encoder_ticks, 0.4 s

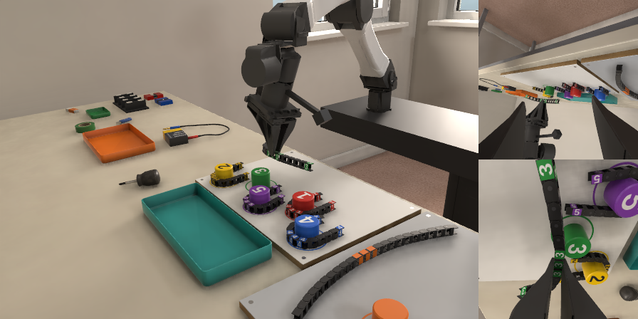R joints 17 45 61 72 108 107, 523 -169 77, 12 -28 -95, 99 1 13, 9. L joints 22 -40 158 11 69 2, 265 148 107, 53 -61 -59, 60 76 -25, 75. Camera 982 477 392, -46 -80 -39, -85 52 -6
2243,2559,2743,2865,3271,3271,9,2300,1595,3846,2174,2829,2065,75

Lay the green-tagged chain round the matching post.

2224,2605,2676,2823,3287,3265,5,2300,1595,3846,2174,2829,2065,75
